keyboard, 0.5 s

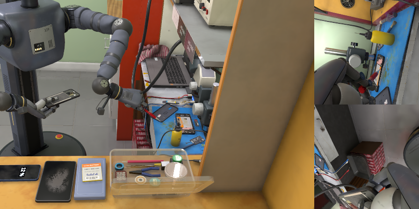R -339 795 1167, 67 -15 73, 23 97 -1, 2, tips 15 36 124, 22 53 125, 4 52 126, -11 49 120, -27 49 109. L 14 842 1232, 42 75 51, -89 23 40, 5, tips 14 -35 124, 24 -58 128, 5 -51 125, -10 -43 56, -22 -42 51. Camera 1711, 6 55 83, 99 -10 0

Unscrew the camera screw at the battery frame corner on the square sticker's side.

R> x2 L> d27 f62 s6 k4 q1 l19 x2 middle -1 1 0
